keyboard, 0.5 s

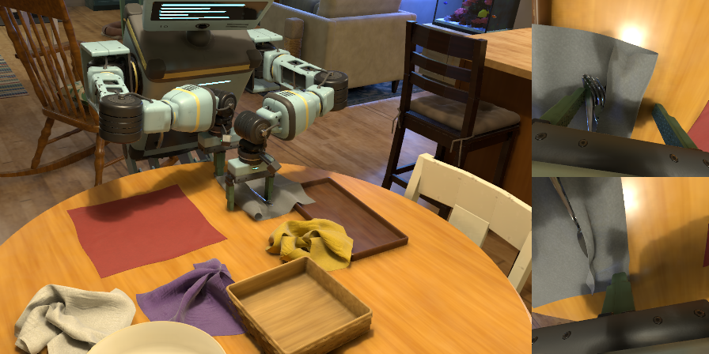R -100 695 1344, 1 100 0, -86 0 -50, 0. L -9 701 1193, 0 100 0, -87 0 -50, 101. Base. Camera 717, 2 47 88, 100 -5 0

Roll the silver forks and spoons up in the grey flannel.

R> d40 f3 w23 L> a9 f1 s5 x6
